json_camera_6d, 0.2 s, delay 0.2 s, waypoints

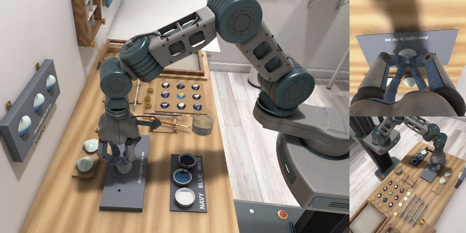R -155 112 791, -8 76 64, -75 38 -55, 23, tips 0 -20 158, 19 0 158, 0 22 160, -19 0 158. Base. Camera 670, 8 -76 -64
{"arm": {"position": [-0.155, 0.112, 0.791], "rotation": [0.658, 0.527, -0.538, -0.748, 0.377, -0.546], "gripper": 0.023, "thumb": [0.000, -0.020, 0.158], "index": [0.019, 0.000, 0.158], "middle": [0.000, 0.022, 0.160], "ring": [-0.019, 0.000, 0.158]}, "base": [0.000, 0.000, 0.000]}

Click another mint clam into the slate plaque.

{"arm": {"position": [-0.219, 0.102, 0.781], "rotation": [0.661, 0.525, -0.536, -0.746, 0.381, -0.547], "gripper": 0.057, "thumb": [0.000, -0.038, 0.157], "index": [0.038, 0.000, 0.158], "middle": [0.000, 0.038, 0.158], "ring": [-0.038, 0.000, 0.157]}, "base": [0.000, 0.000, 0.000]}
